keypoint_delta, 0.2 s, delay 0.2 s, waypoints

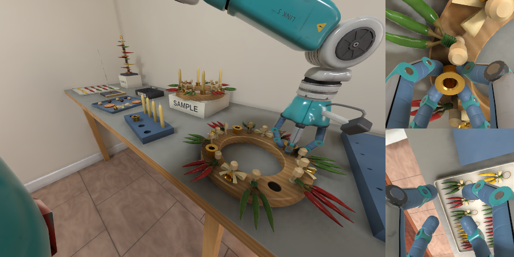R 426 -11 -71, -1 100 -1, 98 1 -18, 40, tips 0 -27 123, 26 0 123, 0 27 123, -27 0 123. L 247 194 265, 2 100 4, -66 4 -75, 23, tips 0 19 123, 18 0 124, 0 -18 123, -18 0 124. Base. Head 38 29. Camera 233, 0 48 88, 100 0 0

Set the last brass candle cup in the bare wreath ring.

R500500499496500501505500499t500500500i500500500m500500500r500500500 L498472501490501488510500511t500508499i508500499m500492499r491500499 B500500500 E498500
